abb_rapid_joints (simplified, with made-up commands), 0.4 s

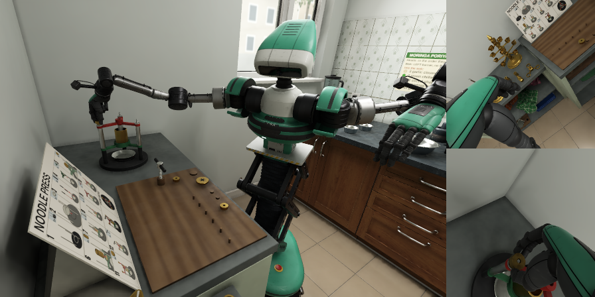R joints 82 59 -44 57 26 -105 75, 519 -653 235, 1 0 -100, -14 -99 0, 23, tips 13 28 124, 24 66 126, 6 66 125, -10 43 56, -22 42 51. L joints 79 123 -47 121 128 -72 -25, 322 412 321, 1 0 -100, -87 50 -1, 96, tips 15 12 123, 21 -106 124, 4 -106 125, -13 -107 122, -28 -104 102. Torso joints 230. Base. Camera 1003 339 539, -77 -51 -39, -57 82 5
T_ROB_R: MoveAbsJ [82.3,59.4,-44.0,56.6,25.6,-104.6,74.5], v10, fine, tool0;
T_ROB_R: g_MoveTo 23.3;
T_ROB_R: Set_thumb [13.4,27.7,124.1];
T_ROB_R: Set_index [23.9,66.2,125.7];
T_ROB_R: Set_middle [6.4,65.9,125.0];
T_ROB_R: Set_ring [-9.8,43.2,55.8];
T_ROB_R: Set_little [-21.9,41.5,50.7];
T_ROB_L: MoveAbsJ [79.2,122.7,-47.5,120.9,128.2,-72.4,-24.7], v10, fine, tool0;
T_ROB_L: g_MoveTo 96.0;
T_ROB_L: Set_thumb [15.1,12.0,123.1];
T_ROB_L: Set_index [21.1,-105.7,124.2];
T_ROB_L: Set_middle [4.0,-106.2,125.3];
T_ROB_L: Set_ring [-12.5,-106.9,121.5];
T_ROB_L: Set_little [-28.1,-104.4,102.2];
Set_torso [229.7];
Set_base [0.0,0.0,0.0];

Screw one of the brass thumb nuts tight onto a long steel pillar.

T_ROB_R: MoveAbsJ [71.8,73.6,-40.2,71.1,46.1,-86.1,48.1], v150, fine, tool0;
T_ROB_R: g_MoveTo 29.7;
T_ROB_R: Set_thumb [14.1,24.8,124.1];
T_ROB_R: Set_index [24.2,69.3,125.6];
T_ROB_R: Set_middle [6.4,70.0,125.0];
T_ROB_R: Set_ring [-9.9,42.8,55.9];
T_ROB_R: Set_little [-21.1,40.7,51.4];
T_ROB_L: MoveAbsJ [79.2,122.7,-47.7,120.9,128.2,-72.3,-24.8], v10, fine, tool0;
